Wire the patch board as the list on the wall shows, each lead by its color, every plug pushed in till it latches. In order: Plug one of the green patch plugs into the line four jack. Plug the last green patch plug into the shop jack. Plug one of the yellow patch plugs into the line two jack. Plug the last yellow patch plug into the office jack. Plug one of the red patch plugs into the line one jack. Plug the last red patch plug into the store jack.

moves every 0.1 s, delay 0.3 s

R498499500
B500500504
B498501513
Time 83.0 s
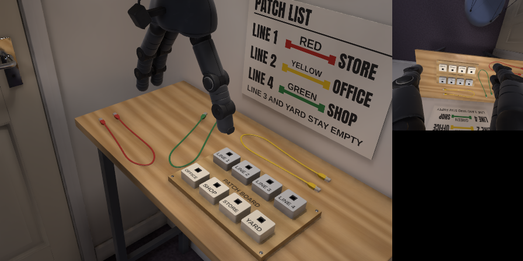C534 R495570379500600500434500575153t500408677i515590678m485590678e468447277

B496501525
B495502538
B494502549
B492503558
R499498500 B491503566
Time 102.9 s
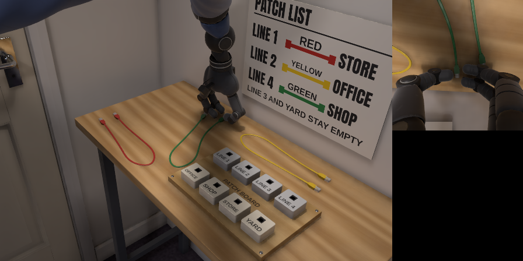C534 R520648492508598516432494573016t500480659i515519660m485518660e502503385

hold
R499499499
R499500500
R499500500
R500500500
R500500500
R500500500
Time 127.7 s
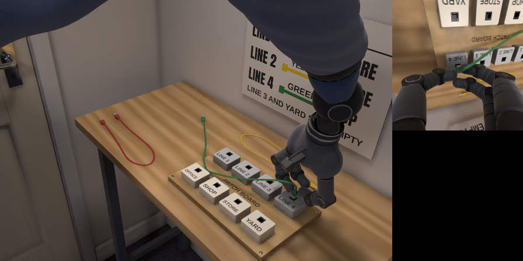C534 R555634397498597524448478583000t500488660i515514660m485501656e498494299

R496498503491504493500
R496498503492503493500
R497499501495502496500
R497499499
R497499498
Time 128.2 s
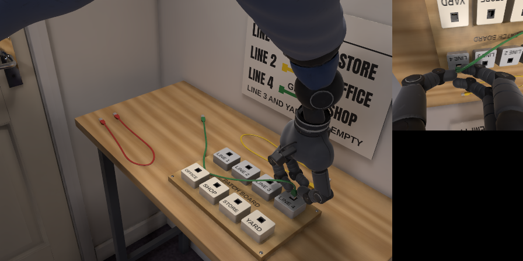C534 R555634397509599512451494587000t500488660i515514660m485501656e500492305

R497499498
hold
hold
hold
hold
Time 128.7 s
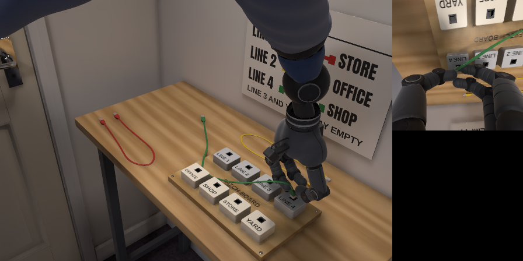C534 R554634397511599509452498588000t500488660i515514660m485501656e500492306

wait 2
R499499500498499502500
R501499501495499506500
R502499502493499509500
R502500502491499511500
R502500501491500510500
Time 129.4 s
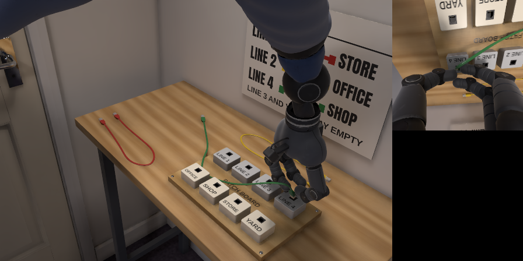C534 R554634397507600505451499587000t500488660i515514660m485501656e501494309

R502500501492502509500
R501500500494502508500
R501500500495500506500
R500499500497499503500
hold
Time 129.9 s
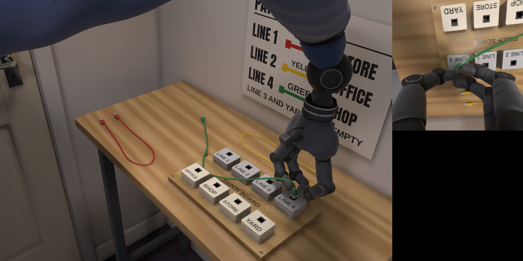C534 R555635398489599492452502588000t500487660i515514660m485501656e507501323

hold
R499499499
hold
hold
Rt500514490i500483491
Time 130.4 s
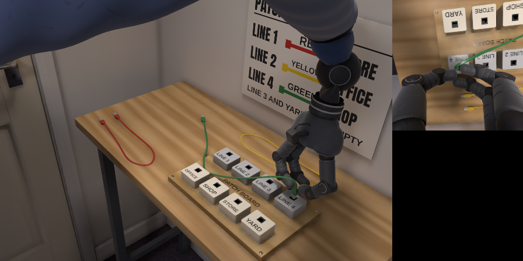C534 R556635398486598489451503587000t500487660i515514660m485501656e508503327

hold
hold
hold
hold
R498499499
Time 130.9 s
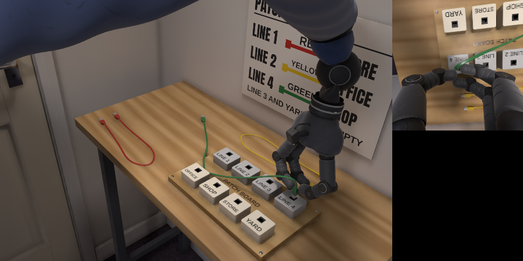C534 R556635398486598489451503587000t500487660i515514660m485501656e508503327

R497499499501498499500
R498499500501499499500
R499499499500504500500
R499499498500506500500
R499499498
R499499498500498499500
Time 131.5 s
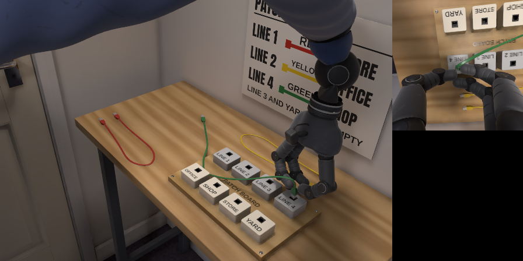C534 R555635398486598489452503588000t500487660i515514660m485501656e508503326

R499499499500494500500
R500499499499495502500
R500499500498500502500
R499499500499502501500
R498499499501502499500
